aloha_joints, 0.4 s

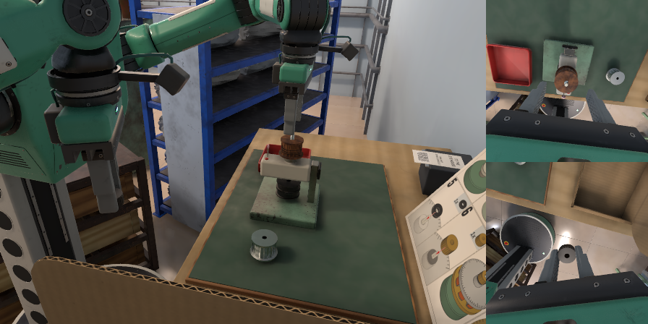R joints 112 67 -85 121 -69 107 -151, 441 -324 238, 0 1 -100, 47 -88 0, 28. L joints 113 21 -99 86 111 -91 64, 604 47 216, 0 0 -100, 0 -100 0, 70. Torso joints 556. Camera 699 -624 476, -25 85 -47, 96 29 1
[1.973, 0.361, -1.727, 1.507, 1.946, -1.586, 1.119, 0.64, 1.956, 1.170, -1.480, 2.111, -1.202, 1.861, -2.630, 0.26, 0.556]

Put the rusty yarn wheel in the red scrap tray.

[1.973, 0.364, -1.727, 1.505, 1.944, -1.588, 1.115, 0.64, 1.956, 1.164, -1.480, 2.112, -1.201, 1.858, -2.623, 0.00, 0.556]
